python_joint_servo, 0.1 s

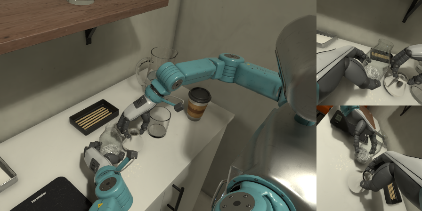R joints 88 19 -80 100 68 -63 22, 481 53 78, 0 0 -100, 50 87 0, 30, tips 15 23 124, 21 67 125, 3 68 125. L joints 61 71 -77 133 5 -34 140, 484 157 73, 28 -81 -51, -95 -33 0, 61, tips 15 -9 124, 20 -85 125, 4 -85 125. Torso joints 270. Camera 105 513 681, 43 -65 -63, -77 -62 13
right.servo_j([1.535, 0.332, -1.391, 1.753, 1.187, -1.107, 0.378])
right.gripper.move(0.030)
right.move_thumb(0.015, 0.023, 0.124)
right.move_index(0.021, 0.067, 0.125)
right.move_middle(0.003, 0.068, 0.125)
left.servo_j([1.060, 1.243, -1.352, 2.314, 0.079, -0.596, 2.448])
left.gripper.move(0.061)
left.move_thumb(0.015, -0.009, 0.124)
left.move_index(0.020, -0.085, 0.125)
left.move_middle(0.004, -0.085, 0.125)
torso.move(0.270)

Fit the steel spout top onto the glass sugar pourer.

right.servo_j([1.606, 0.306, -1.321, 1.694, 1.372, -1.156, 0.177])
right.gripper.move(0.015)
right.move_thumb(0.017, 0.047, 0.117)
right.move_index(0.020, 0.052, 0.120)
right.move_middle(0.004, 0.059, 0.122)
left.servo_j([1.051, 1.299, -1.398, 2.340, 0.112, -0.406, 2.335])
left.gripper.move(0.046)
left.move_thumb(0.017, -0.034, 0.121)
left.move_index(0.020, -0.069, 0.123)
left.move_middle(0.004, -0.077, 0.124)
